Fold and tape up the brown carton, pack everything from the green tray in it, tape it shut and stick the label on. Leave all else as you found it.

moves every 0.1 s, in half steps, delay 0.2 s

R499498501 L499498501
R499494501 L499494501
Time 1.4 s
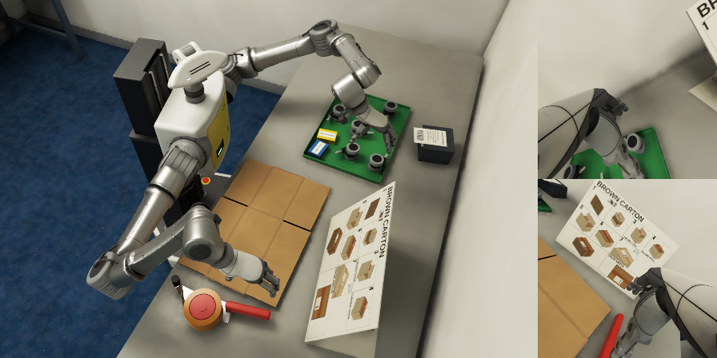C553 R490761363500600500597500477104t509490633i525612635m507613635r489613631e395763369 L585758478500600500403500523104t509510633i525388635m506387635r489387631e553719570

R497484503e500484500 L497484503e500488497
R499470504e500470500 L499470504e501472499
R499456504e501458499 L499456504e501460499
R497448503e503452500 L497448503e500456497
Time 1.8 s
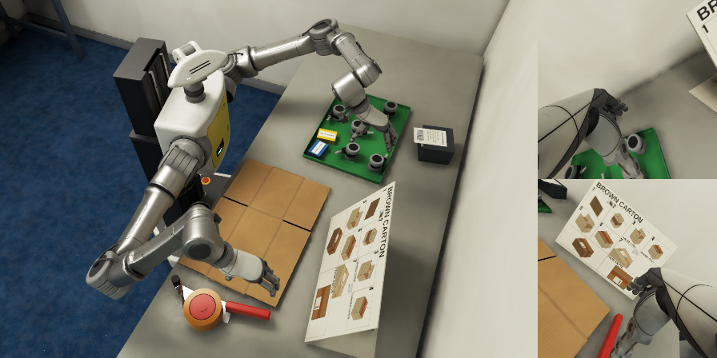C553 R490759363500600500597500477104t509490633i525612635m507613635r489613631e395762369 L585755478500600500403500523104t509510633i525388635m506387635r489387631e552718570

R499446501e504452498 L499448501e498456496
R499452501e503456500 L499454501e500460494
R499458501e500458500 L499458501e501462496
R497456503e500458500 L497458503e500460497
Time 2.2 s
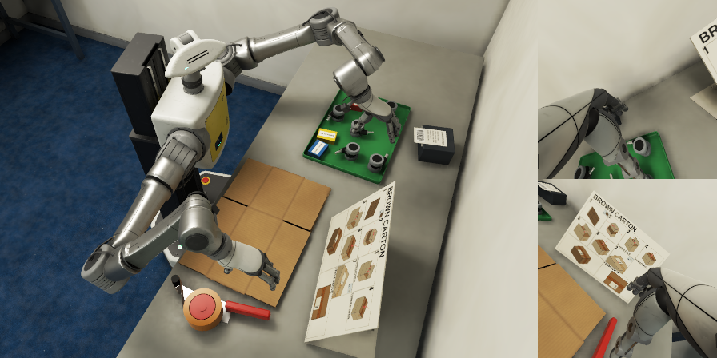C553 R490748363500600500597500477104t509490633i525612635m507613635r489613631e395752369 L585745478500600500403500523104t509510633i525388635m506387635r489387631e552708570

R497458503e500460500 L497460503e500462497
R497462503e500462500 L497460503e503466497
R500458503e501458499 L500458503e501462496
R500456503e501456499 L500458503e500460497
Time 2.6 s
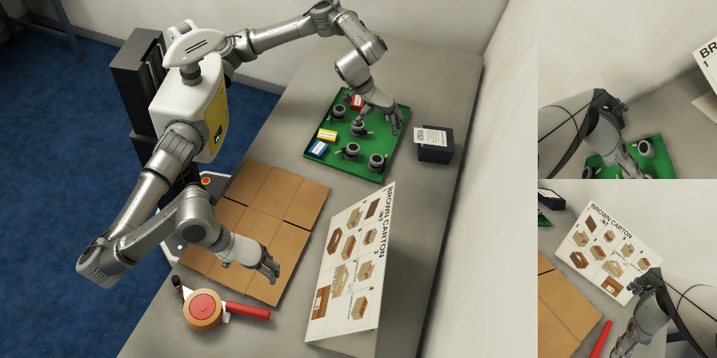C553 R490739363500600500597500477104t509490633i525612635m507613635r489613631e395743369 L585736478500600500403500523104t509510633i525388635m506387635r489387631e552699570

R497458503e500460500 L497460503e500462497
R497460503e500462500 L497462503e501464496
R499468501e499464501 L499468501e503468497
R499480501e496474502 L499480501e504478498
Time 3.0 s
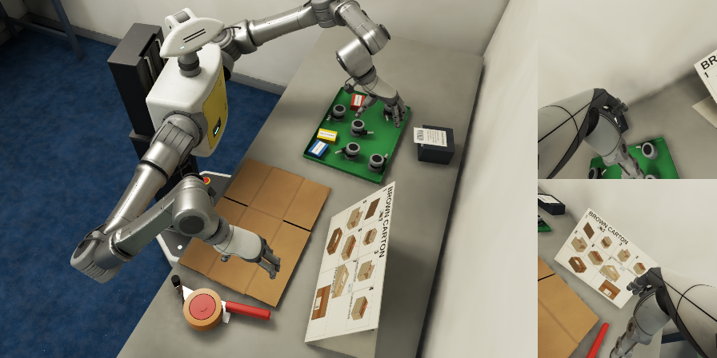C553 R490730363500600500597500477104t509490633i525612635m507613635r489613631e395735369 L585727478500600500403500523104t509510633i525388635m506387635r489387631e552691570

hold
hold
hold
hold
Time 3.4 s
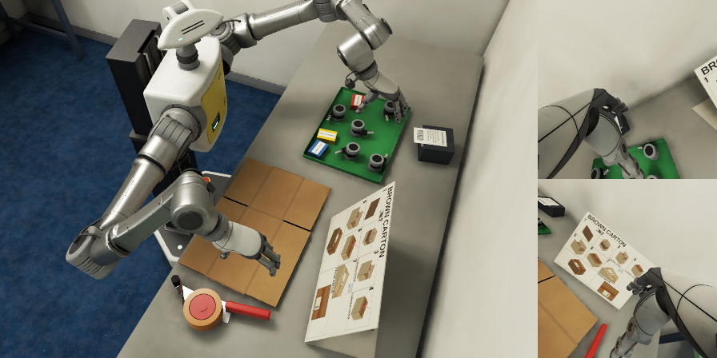C553 R490727363500600500597500477104t509490633i525612635m507613635r489613631e395729369 L585724478500600500403500523104t509510633i525388635m506387635r489387631e553686570

hold
L499496504
R499490504 L499490504
R499482504e501484499 L497484503e500486497
R497476503e500476500 L497476503e501478496
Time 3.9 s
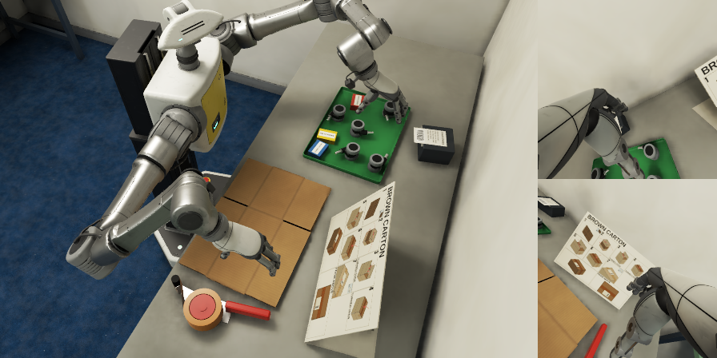C553 R490727363500600500597500477104t509490633i525612635m507613635r489613631e395729369 L585724478500600500403500523104t509510633i525388635m506387635r489387631e553686570

R497470503e500470500 L497468503e501472496
R497462503e501462499 L497462503e501466496
R499454501e501456499 L499456501e501460496
R499448501e503452500 L499450501e500456494
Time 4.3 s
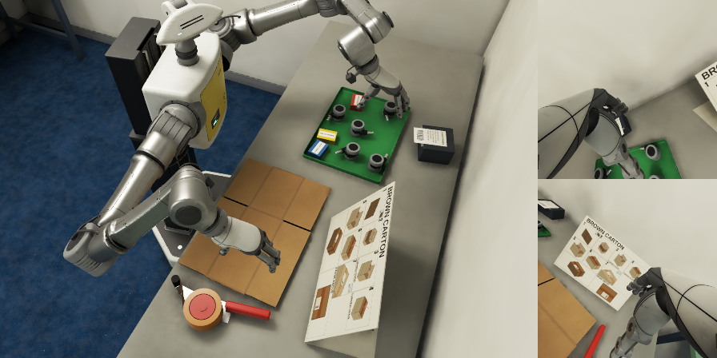C553 R490722363500600500597500477104t509490633i525612635m507613635r489613631e395725369 L585718478500600500403500523104t509510633i525388635m506387635r489387631e553681571

R499444504e504448498 L497444503e498454496
R499446504e504450498 L497446503e498456496
R497456503e501458499 L499458504e500460497
R499462501e500462500 L500464503e501464496
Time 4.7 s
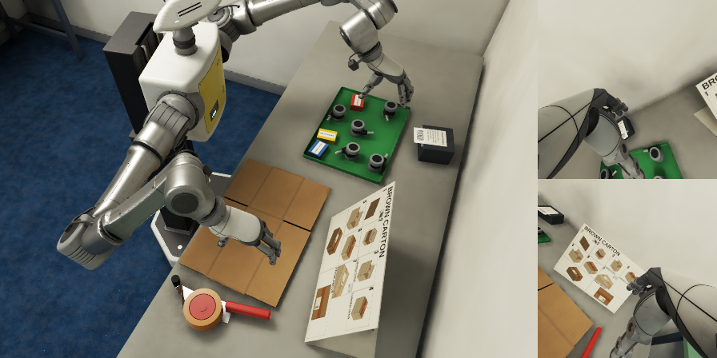C553 R490710363500600500597500477104t509490633i525612635m507613635r489613631e395715369 L585707478500600500403500523104t509510633i525388635m506387635r489387631e552671570

R499460501e500458500 L499460501e501462496
R497456503e500456500 L497456503e501460496
R497454503e501456499 L497454503e500460497
R499456504e503458500 L499458504e500462497
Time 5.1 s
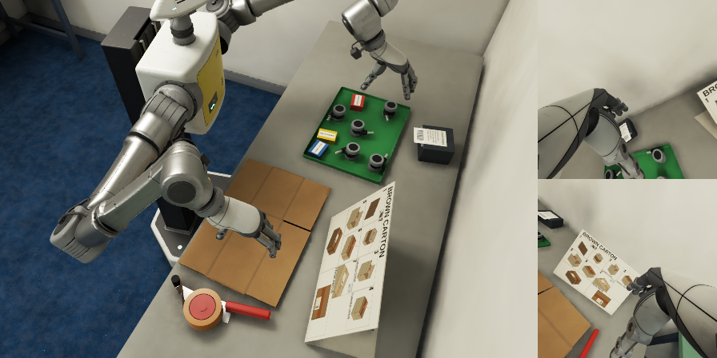C553 R490703363500600500597500477104t509490633i525612635m507613635r489613631e395706369 L585700478500600500403500523104t509510633i525388635m506387635r489387631e552662570

R499460504e501460499 L499460504e501464496
R497460503e500460500 L497460503e501464496
R497460503e500460500 L497462503e501464496
R497458503e501460499 L497460503e501462496
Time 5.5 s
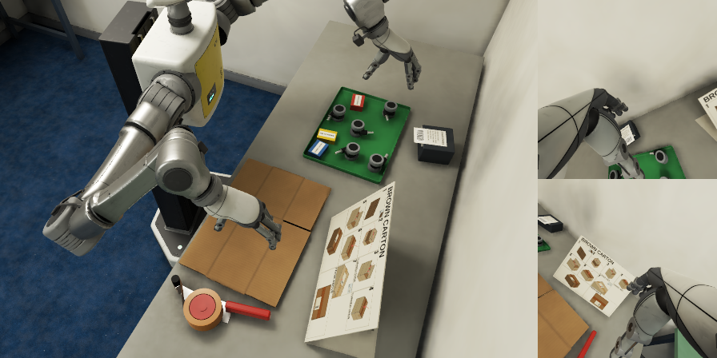C553 R490693363500600500597500477104t509490633i525612635m507613635r489613631e395697369 L585689478500600500403500523104t509510633i525388635m506387635r489387631e552653570

R497456503e501458499 L497456503e501460496
R497454503e501454499 L497452503e501458496
R499452504e501452499 L497452503e501458496
R499452504e501452499 L499454504e501458496
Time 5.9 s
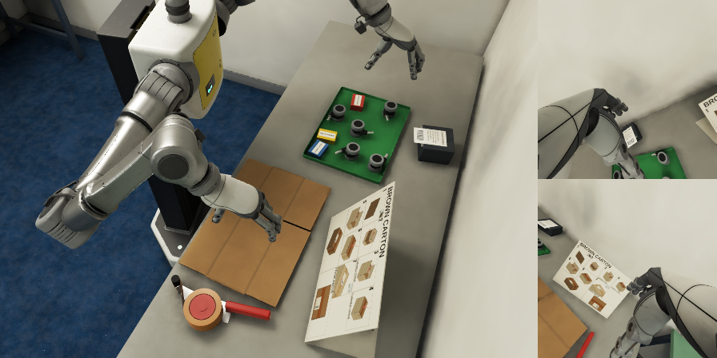C553 R490684363500600500597500477104t509490633i525612635m507613635r489613631e395688369 L585680478500600500403500523104t509510633i525388635m506387635r489387631e552644570

R497452503e501452499 L499454504e500456494
R497456503e500456500 L497458503e501460496
R497458503e500456500 L497458503e501460496
R499456501e500456500 L499456501e501460496
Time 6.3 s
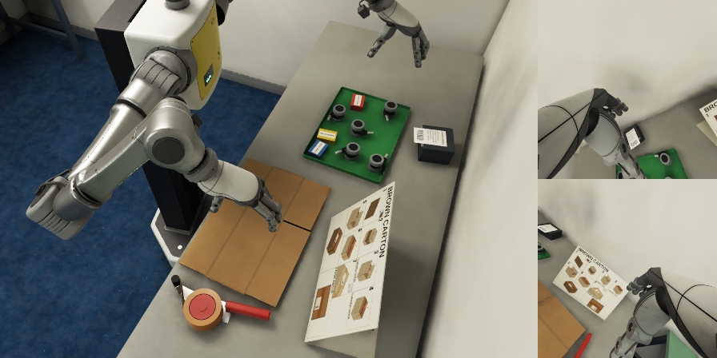C553 R490675363500600500597500477104t509490633i525612635m507613635r489613631e395678369 L585672478500600500403500523104t509510633i525388635m506387635r489387631e552634570

R497454503e503454500 L497452503e500458494
R499456504e503456500 L497456503e501460496
R499456504e501456499 L499456504e501460496
R497456503e500456500 L499458504e501460496
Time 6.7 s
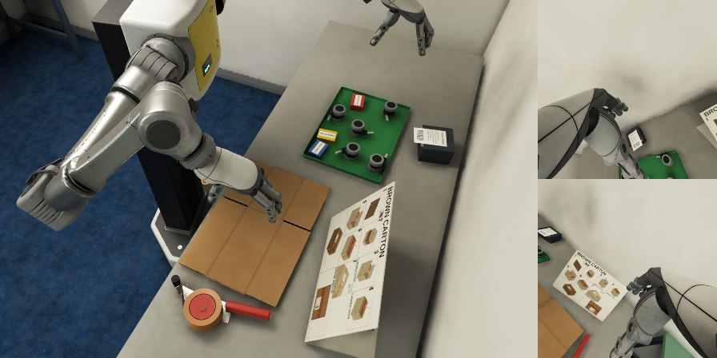C553 R490665363500600500597500477104t509490633i525612635m507613635r489613631e395669369 L585661478500600500403500523104t509510633i525388635m506387635r489387631e552625570

R497454503e501456499 L497456503e501458496
R497454503e501454499 L497454503e501458496
R497454503e500454500 L497454503e501458496
R499458504e500456500 L497458503e501460496
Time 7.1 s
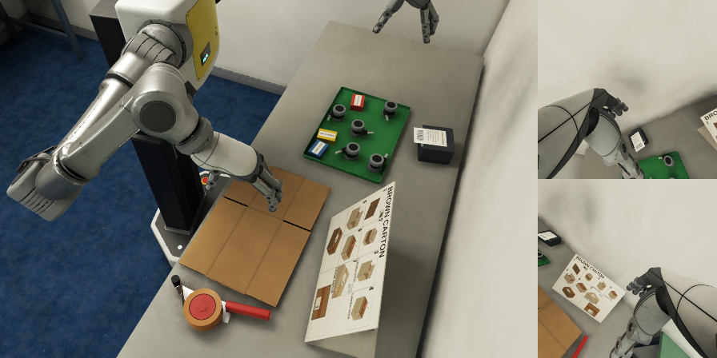C553 R490655363500600500597500477104t509490633i525612635m507613635r489613631e395660369 L585652478500600500403500523104t509510633i525388635m506387635r489387631e552616570

R499462504e499460501 L497464503e503462497
R497470503e499466501 L499472504e503470497
R497478503e500476500 L499480504e501480496
R499486504e504486498 L497486503
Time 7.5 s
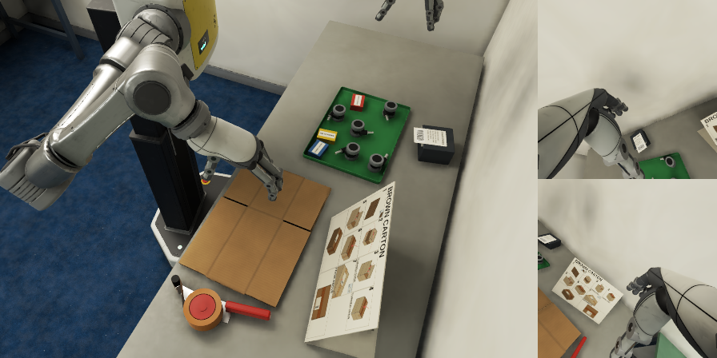C553 R490647363500600500597500477104t509490633i525612635m507613635r489613631e395650369 L585644478500600500403500523104t509510633i525388635m506387635r489387631e553606570

Re501494499 L497492503e500498494
R497496503
hold
hold
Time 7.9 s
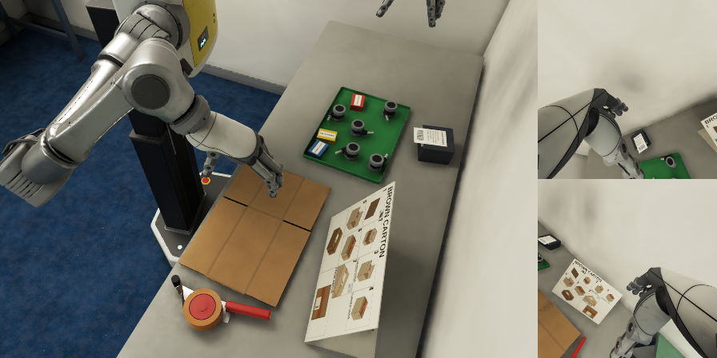C553 R490645363500600500597500477104t509490633i525612635m507613635r489613631e395647369 L585642478500600500403500523104t509510633i525388635m506387635r489387631e553604570

hold
B499499499
B492494493
B482485484
B471476476
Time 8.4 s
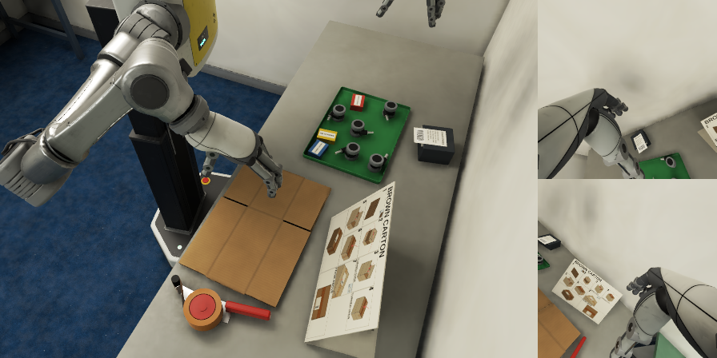C553 R490645363500600500597500477104t509490633i525612635m507613635r489613631e394647369 L585642478500600500403500523104t509510633i525388635m506387635r489387631e552603570

B462470469
B455466463
B453464461
B454464462
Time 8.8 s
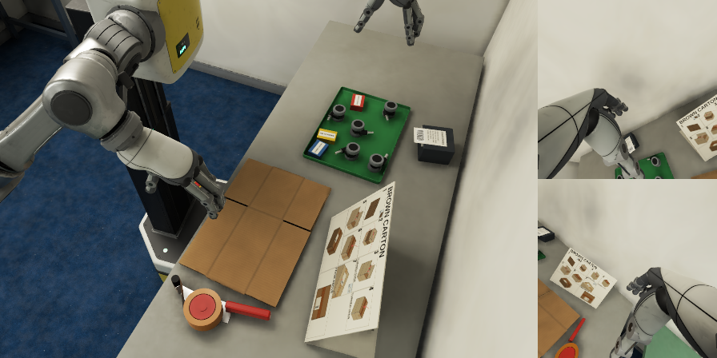C553 R460645351500600500595500469104t509490633i525612635m507613635r489613631e370648366 L565642458500600500405500531104t509510633i525388635m506387635r489387631e542603556

B460469466
B467474472
B477481480
B488490489
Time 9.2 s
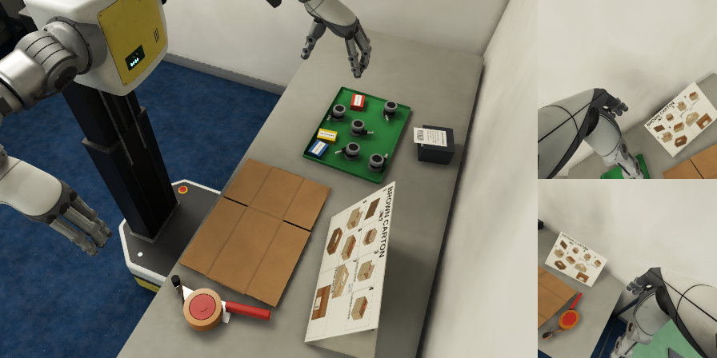C553 R418645339500600500591500459104t509490633i525612635m507613635r489613631e331647363 L533641432500600500409500541104t509510633i525388635m507387635r489387631e523603533

hold
hold
hold
hold
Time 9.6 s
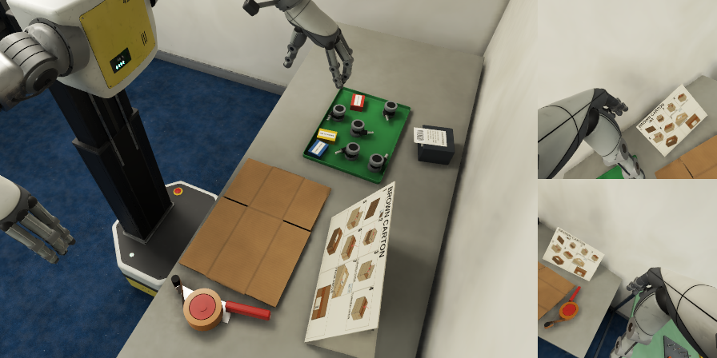C553 R408645337500600500590500457104t509490633i525612635m507613635r489613631e317647363 L526642427500600500410500544104t509510633i525388635m506387635r489387631e516604526

hold
hold
hold
hold
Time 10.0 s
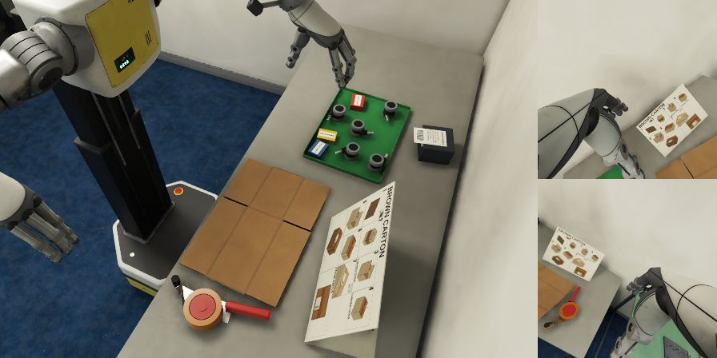C553 R409645337500600500590500457104t509490633i525612635m507613635r489613631e317648364 L527642428500600500410500544104t509510633i525388635m506387635r489387631e516603525

hold
Lt500499500i500497499m500496500r500497499
Lt502488501i501489495m500490499r499492498
Lt504477502
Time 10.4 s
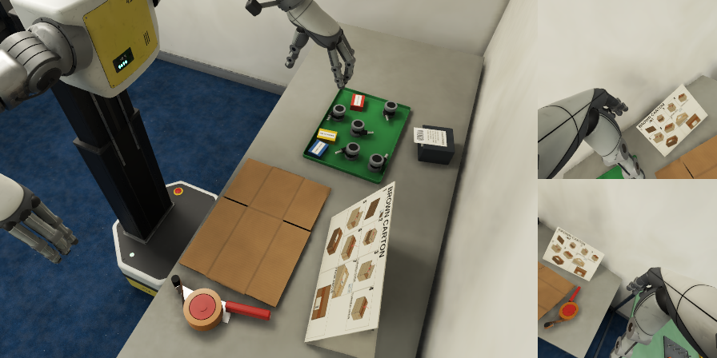C553 R409645337500600500590500457104t509490633i525612635m507613635r489613631e317647363 L527642428500600500410500544104t509510633i525387635m506387635r489387631e516603525

Lt507459501
L496498503t507459497
R500498504 Lt508458489
Lt508460482
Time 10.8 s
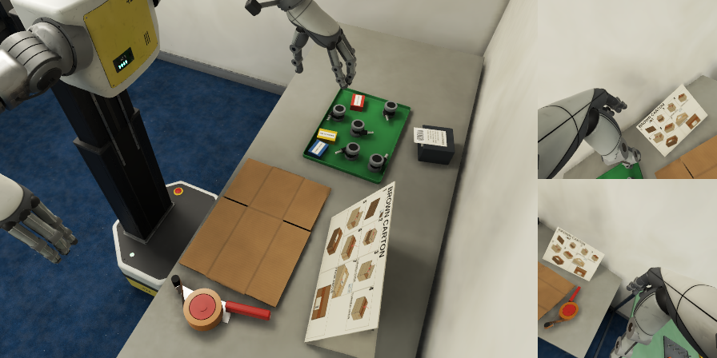C553 R408645337500600500590500457104t509490633i525612635m507613635r489613631e317648364 L526642427500600500410500544081t514477636i525381632m507378634r488379629e516603525

Lt507467482
Lt505478486
hold
hold
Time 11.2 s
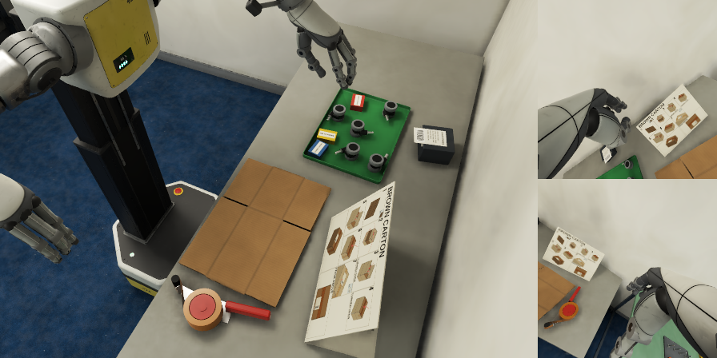C553 R409645337500600500590500457104t509490633i525612635m507613635r489613631e317647364 L527642427500600500410500544033t524428617i525381632m507378634r488379629e516603525

hold
hold
L498496508
hold
hold
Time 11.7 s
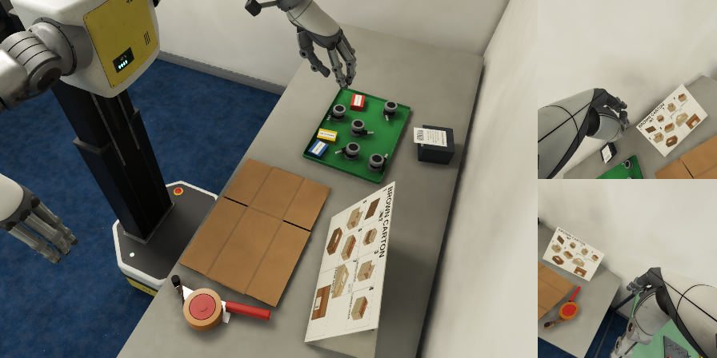C553 R409645337500600500590500457104t509490633i525612635m507613635r489613631e317648364 L527642427500600500410500544026t525421611i525381632m507378634r488379629e515603525

hold
Rt501505501i501508497m500510499r499508498
Rt502514501i501511495
Rt504526502m500507499 L498498503
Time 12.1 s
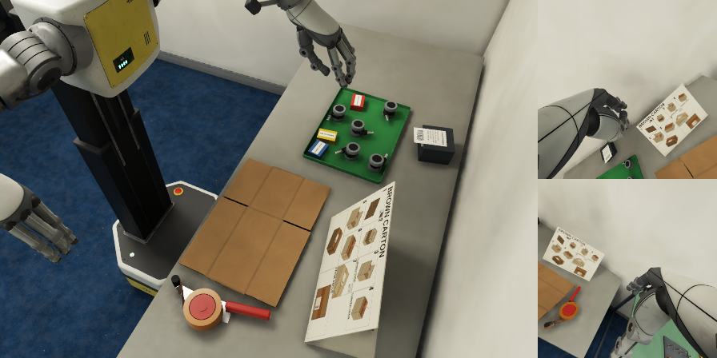C553 R409645337500600500590500457104t509490633i525613635m507613635r489614631e317648364 L526641428500600500410500544026t525421611i525381632m507378634r488379629e516603525

Rt506539501
Rt507541496i500505498
Rt508542488
Rt508539482
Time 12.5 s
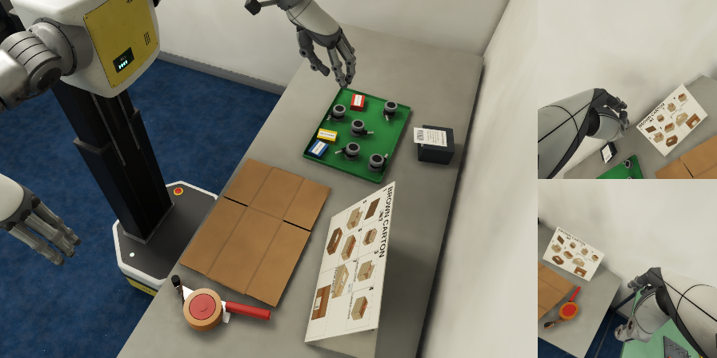C553 R409645337500600500590500457080t514525636i526619632m507622634r488621629e317648364 L526641428500600500410500544026t525421611i525381632m507378634r488379629e516603525

Rt507533481
Lt500499499
hold
Rt501503497
